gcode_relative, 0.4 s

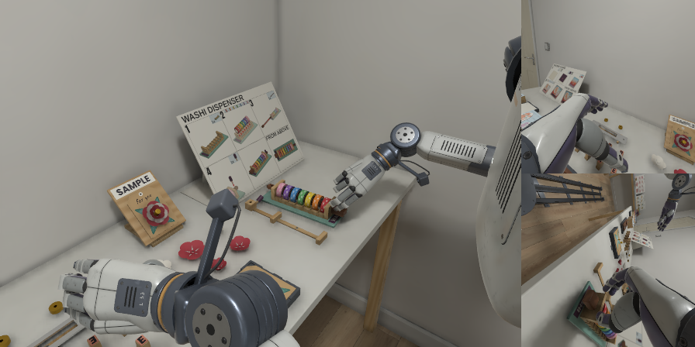R 375 -385 68, 63 -10 -77, 18 98 2, 39, tips 15 20 124, 24 73 126, 6 74 125, -10 40 66, -22 39 59. L 539 170 254, 61 -50 -61, -77 -57 -30, 96, tips 15 12 123, 21 -106 124, 4 -106 125, -13 -107 122, -28 -104 102. Base. Camera 221 396 597, 39 -78 -50, -90 -43 -3

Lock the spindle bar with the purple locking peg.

T1 G91 G1 X-0.3 Y0.4 Z2.4 A0.0 B0.0 C0.0 S40.2
T1 M100 (thumb) -0.2 -4.3 1.0
T1 M100 (index) -1.0 6.7 1.0
T1 M100 (middle) -0.5 -6.9 -3.0
T1 M100 (little) 0.9 0.0 0.5
